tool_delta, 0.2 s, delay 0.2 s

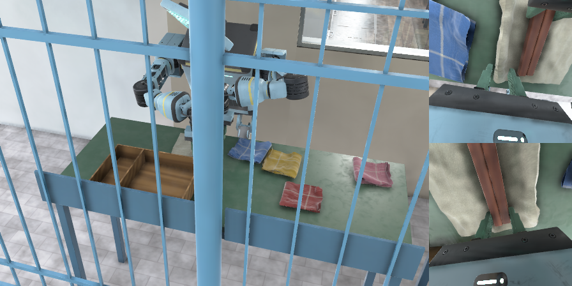R -64 1148 1560, 0 100 3, 98 1 -18, 35. L 21 1125 1657, -5 100 -5, -95 -4 30, 34. Base. Camera 1170, 0 58 82, 100 0 0

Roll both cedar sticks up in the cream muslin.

R500500502500501500465 B500500500
